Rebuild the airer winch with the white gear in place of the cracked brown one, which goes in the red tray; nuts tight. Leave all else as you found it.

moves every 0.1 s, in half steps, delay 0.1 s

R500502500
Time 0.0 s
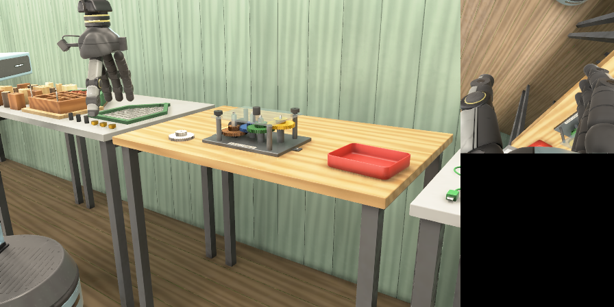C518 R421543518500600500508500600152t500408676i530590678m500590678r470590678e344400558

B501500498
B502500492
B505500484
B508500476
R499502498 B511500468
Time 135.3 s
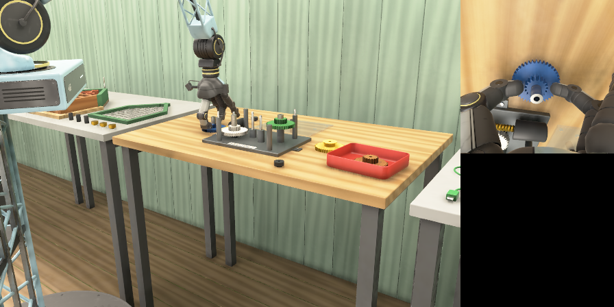C518 R484588626502600503547496588043t500465658i530625657m500532660r470625657e448422575

Rt500504500m500498500
Rt500507500m500494500
Rt500510500m500491500
Rt500510500m500489500
Rt500501499i500498501m500498499r500499501
Rt500501498i500493506m500496497r500495504
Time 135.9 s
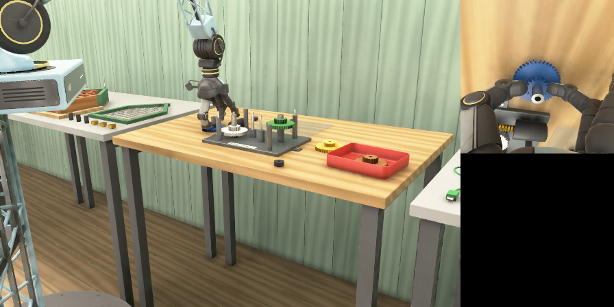C518 R483588626502600504547496588029t500473659i530625657m500526661r470625657e448422575

Rt500502497i500493506m500494496r500493506
Ri500492506r500493506
Rt500505498i500492506m500493497r500492506
Ri500492506r500492506
R500498500i500492505m500493498r500492506
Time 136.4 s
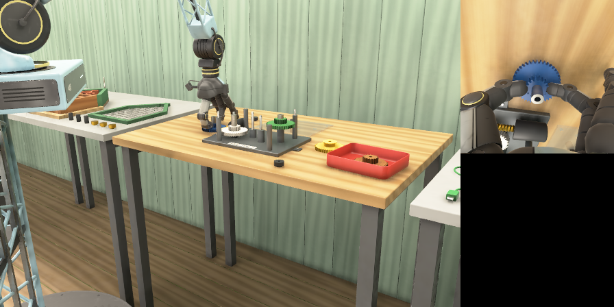C518 R483588626502600503547496588029t500472657i530614665m500525659r470615665e448422575

R500496500i500492505r500492505
R500492500i500492505r500492505
R499490498i500492505r500493504
R499486498i500492504r500493504
R499482498i500493504r500494503
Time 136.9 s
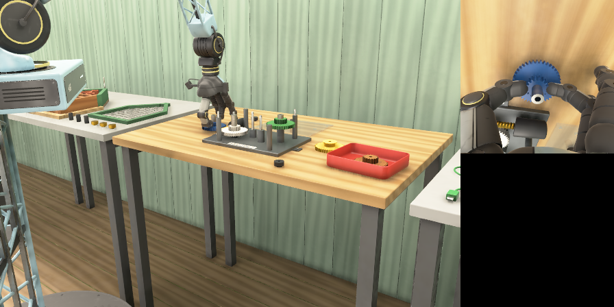C518 R483586626502600504547496588029t500473658i530602673m500525660r470604672e447420574

R500476500i500494503r500495502
R502468499
R509454492r500496502
R516444480
R531438463
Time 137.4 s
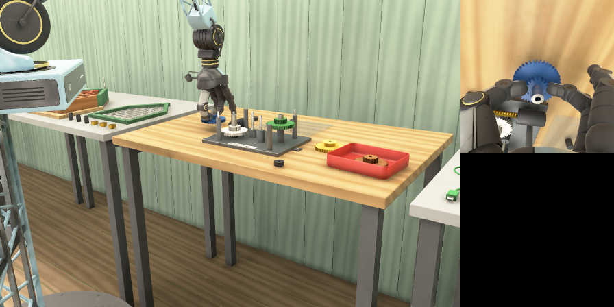C518 R484578625502600504547496588029t500473658i530595676m500525660r470597675e445413568

R541440450
R549444440
R548450438
R553452435
R559454429
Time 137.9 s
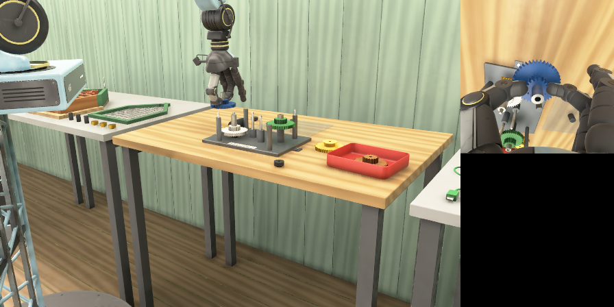C518 R495563612502600504547496588029t500473658i530595676m500525660r470595676e446405553

R563456424500502500500
R561458425
R558470432
R551488439
R542518447
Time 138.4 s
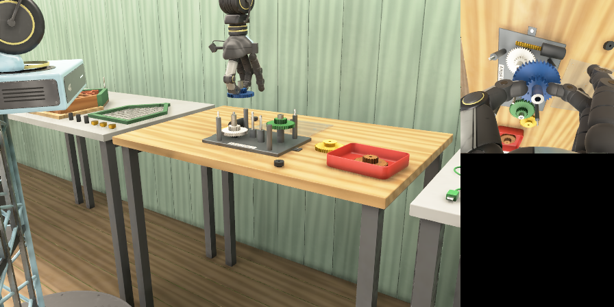C518 R510553593502600504547496588029t500473658i530595676m500525660r470595676e449401540

R534542457
R523552473
R510546489
R501528497
hold
